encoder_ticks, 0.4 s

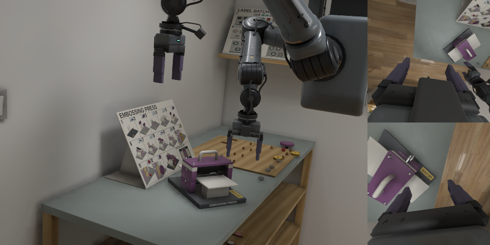R joints 101 3 -118 122 -61 -4 96, 287 -7 1018, 0 0 -100, -95 -33 0, 92. L joints -23 139 34 114 -69 39 146, 432 315 1300, 0 0 -100, 0 -100 0, 94. Torso joints 630. Base. Camera -181 1391 1459, 44 -87 -23, -88 -47 8
3200,2085,704,3435,1357,1997,3137,92,1783,3626,2429,3343,1261,2495,3706,94,630,0,0,2048

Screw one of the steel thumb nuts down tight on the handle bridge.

3222,2169,590,3505,1441,1934,2599,42,1783,3627,2429,3343,1260,2496,3706,94,630,0,0,2048
